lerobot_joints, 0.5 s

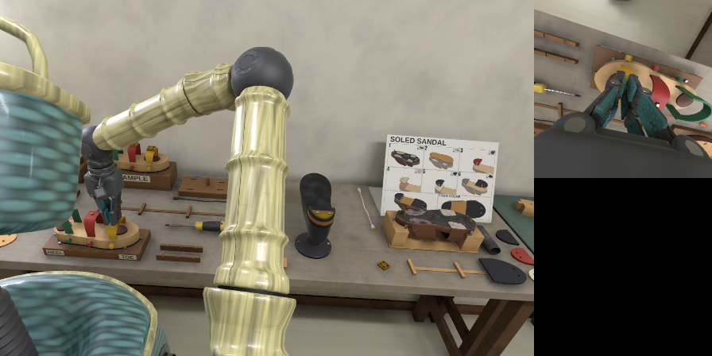R joints 129 7 54 103 -53 -59 77, 649 136 135, 1 0 -100, 9 100 0, 6. Torso joints 538. Base. Camera -153 -215 787, 84 -9 -53, -6 -100 7
{"j1.pos": 128.8, "j2.pos": 7.2, "j3.pos": 54.4, "j4.pos": 102.5, "j5.pos": -52.9, "j6.pos": -59.1, "j7.pos": 77.3, "grip.pos": 5, "t1.pos": 537.6, "forward.pos": 0.0, "left.pos": 0.0, "turn_left.pos": 0.0}

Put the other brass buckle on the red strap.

{"j1.pos": 130.1, "j2.pos": 15.4, "j3.pos": 56.2, "j4.pos": 106.0, "j5.pos": -53.4, "j6.pos": -65.2, "j7.pos": 64.3, "grip.pos": 24, "t1.pos": 539.6, "forward.pos": -0.1, "left.pos": 0.0, "turn_left.pos": 0.0}
